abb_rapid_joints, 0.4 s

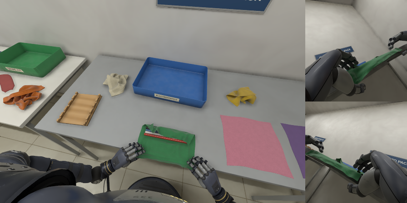R joints -26 43 -37 90 10 61 6, 271 -144 -8, 62 68 -38, 26 28 93, 44, tips 15 18 124, 21 76 125, 4 78 125, -13 77 122, -28 79 109. L joints 13 50 -93 89 -136 -69 163, 283 105 -14, 56 -73 -38, -23 30 -93, 55, tips 15 -13 124, 21 -83 126, 4 -83 125, -13 -82 122, -27 -84 109. Torso joints 787. Base. Head 10 52. Camera 124 13 641, 60 11 -79, 17 -98 0
T_ROB_R: MoveAbsJ [-26.0,43.0,-37.3,90.1,9.8,61.1,6.3], vmax, fine, tool0;
T_ROB_R: g_MoveTo 43.8;
T_ROB_R: Set_thumb [15.2,17.7,123.9];
T_ROB_R: Set_index [21.0,75.5,125.3];
T_ROB_R: Set_middle [3.8,77.5,124.9];
T_ROB_R: Set_ring [-12.7,77.4,121.6];
T_ROB_R: Set_little [-27.8,78.7,109.2];
T_ROB_L: MoveAbsJ [13.0,50.1,-93.1,88.6,-135.9,-69.3,162.5], vmax, fine, tool0;
T_ROB_L: g_MoveTo 55.0;
T_ROB_L: Set_thumb [14.9,-12.6,124.5];
T_ROB_L: Set_index [21.3,-82.6,125.8];
T_ROB_L: Set_middle [3.9,-82.6,125.3];
T_ROB_L: Set_ring [-12.9,-82.2,121.7];
T_ROB_L: Set_little [-27.4,-84.2,109.3];
Set_torso [786.8];
Set_base [0.0,0.0,0.0];
Set_head [10.0,52.1];

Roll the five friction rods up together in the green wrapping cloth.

T_ROB_R: MoveAbsJ [-26.7,43.5,-36.9,91.2,10.1,60.8,6.1], vmax, fine, tool0;
T_ROB_R: g_MoveTo 38.8;
T_ROB_R: Set_thumb [15.1,21.4,124.6];
T_ROB_R: Set_index [21.0,73.4,124.9];
T_ROB_R: Set_middle [3.8,74.1,125.2];
T_ROB_R: Set_ring [-12.7,72.0,121.6];
T_ROB_R: Set_little [-27.8,73.2,109.2];
T_ROB_L: MoveAbsJ [12.8,50.8,-93.1,89.4,-136.2,-69.9,162.2], vmax, fine, tool0;
T_ROB_L: g_MoveTo 43.7;
T_ROB_L: Set_thumb [14.9,-18.9,124.0];
T_ROB_L: Set_index [21.3,-76.3,125.7];
T_ROB_L: Set_middle [3.9,-76.6,125.3];
T_ROB_L: Set_ring [-12.9,-75.3,121.7];
T_ROB_L: Set_little [-27.4,-78.1,109.3];
Set_base [0.1,0.0,0.0];
Set_head [10.1,52.1];
